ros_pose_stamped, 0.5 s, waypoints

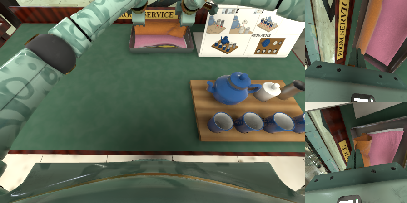R 763 -135 921, 67 0 -74, -74 0 -67, 2. L 765 52 924, 67 1 -74, -74 1 -67, 2. Base. Head 0 63. Camera 189 0 1220, 45 0 -89, 0 -100 0
right_pose: {position: {x: 0.7632, y: -0.1346, z: 0.9213}, orientation: {x: -0.658, y: 0.661, z: -0.255, w: 0.253}}
right_gripper: {position: 0.0020}
left_pose: {position: {x: 0.7646, y: 0.0521, z: 0.9236}, orientation: {x: -0.657, y: 0.663, z: -0.249, w: 0.259}}
left_gripper: {position: 0.0020}
base: {forward: 0.0000, left: 0.0000, turn_left: 0.000}
head: {pan: -0.001, tilt: 1.099}

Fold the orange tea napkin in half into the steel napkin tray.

right_pose: {position: {x: 0.7221, y: -0.1358, z: 0.8862}, orientation: {x: -0.675, y: 0.682, z: -0.202, w: 0.198}}
right_gripper: {position: 0.0030}
left_pose: {position: {x: 0.7238, y: 0.0529, z: 0.8864}, orientation: {x: -0.676, y: 0.681, z: -0.193, w: 0.206}}
left_gripper: {position: 0.0029}
base: {forward: 0.0000, left: 0.0001, turn_left: 0.000}
